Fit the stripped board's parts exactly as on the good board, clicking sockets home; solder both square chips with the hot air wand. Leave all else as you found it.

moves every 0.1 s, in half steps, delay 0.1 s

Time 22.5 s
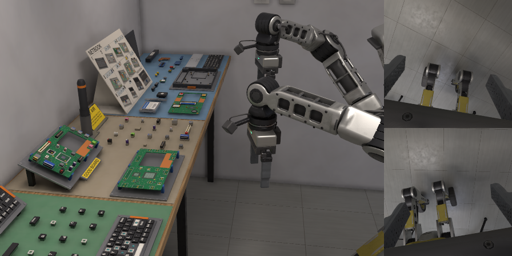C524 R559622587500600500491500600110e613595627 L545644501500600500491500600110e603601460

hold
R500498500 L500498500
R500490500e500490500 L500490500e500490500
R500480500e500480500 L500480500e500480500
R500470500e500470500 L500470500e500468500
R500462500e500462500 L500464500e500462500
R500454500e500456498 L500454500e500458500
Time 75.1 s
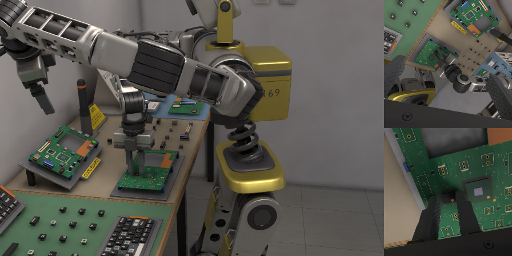C524 R459669550499600494598500482023e443591619 L423583490502583555473447581110e488555438

R500454500
R500472500
hold
R500496500
hold
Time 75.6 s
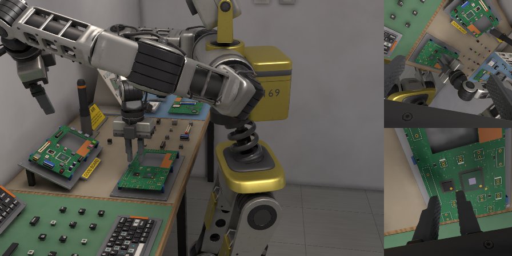C524 R459660551499600494598500482023e443585621 L423583490502583555473447581110e488555438

hold
B500500499
B497500490
B492500474
B486501456
R502500502 L501498504 B481501443
B479501436
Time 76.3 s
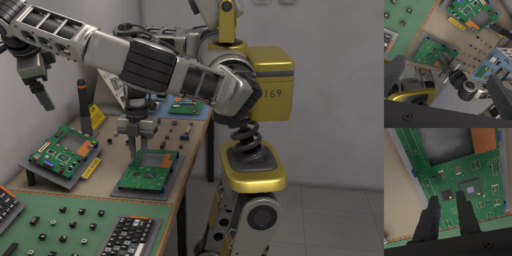C524 R463660556499600494597500475023e452585627 L422583498506583555479447582110e484555442

L500500502 B480501437
B483501444
B487501458
B493500475
L501500496
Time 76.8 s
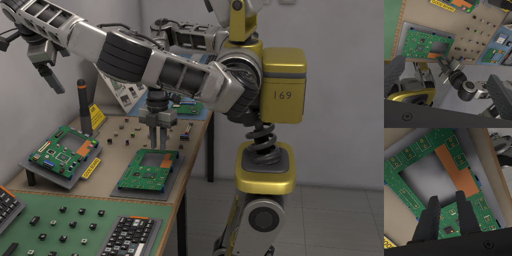C524 R476660571497600495589500455023e480585643 L424583524518584552497448585110e472555456

hold
hold
hold
R500500500 L500500500
hold
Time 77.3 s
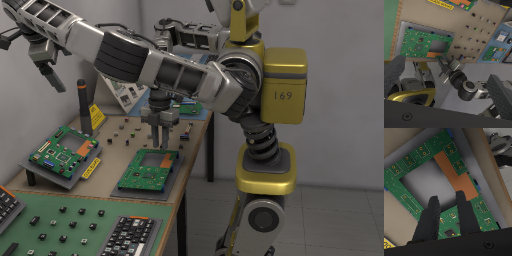C524 R477660572497600495589500454023e482585644 L424583525518583552498447585110e471555457

hold
hold
R503500509
R507500521500498500500
R516500551502492500500
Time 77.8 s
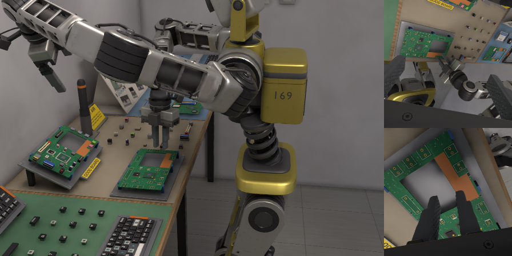C524 R477661573497600495589500454023e482585645 L424583525518583552498447585110e471555457

R525500583502488500500
R534500611502486498500
R538502626502484498500e613486600
R541512631504482499500
R541520631504482499500
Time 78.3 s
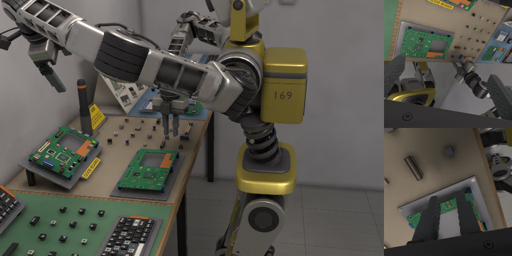C524 R485661600498600496594500465023e501583665 L424583526518583552498447585110e471555457

R541530631504482499500
R540536628504484499500
R535536617504484499500
R532534601504486499500
R521524568504492499500
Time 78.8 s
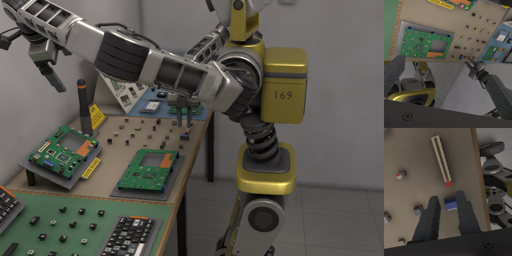C524 R495669632499600499598501480023e541588679 L424583525518583552498447585110e471555457

R510514536502496498500
R502506514
hold
hold
hold
hold
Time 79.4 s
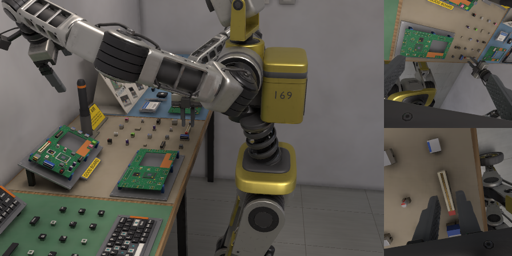C524 R497672639500600500599500483023e551589679 L424583525518583552498447585110e471555457

R500508500
R500516502
R500520502
R498516500
R498510500
R500504500
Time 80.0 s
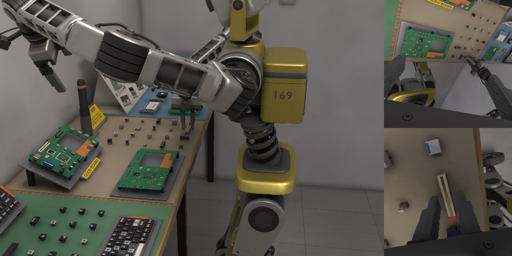C524 R497675640500600500599500483023e549589679 L424583525518583552498447585110e471555457

hold
R500500500
R500500500500500500478
hold
hold
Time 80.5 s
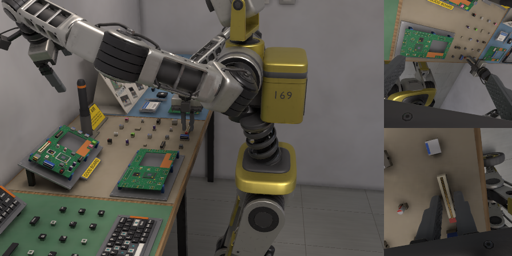C524 R497676640500600500599500483009e548589679 L424583525518583552498447585110e471555457

hold
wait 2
R500490500
R498478500
R495456491500508500500
R491442480500520500500
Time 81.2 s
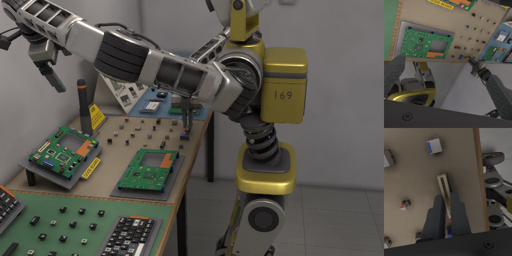C524 R497673639500600500598500482009e549589679 L424583525518583552498447585110e471555457

R480450460500542500500
R469468440500562500500
R461484427500574498500e397498495 Le500502500
R460496420500582500500e389502486
R461502417500586500500
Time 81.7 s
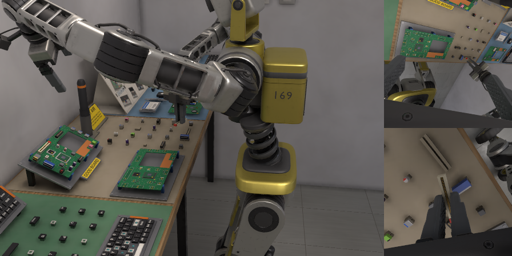C524 R490663625500600500578500437009e537587679 L424583525518583552498448585110e471555457

R459500416500586502500
R459500418500586500500
R459500418500588500500e401506451
R459500418498588502500
R459500418500586502500
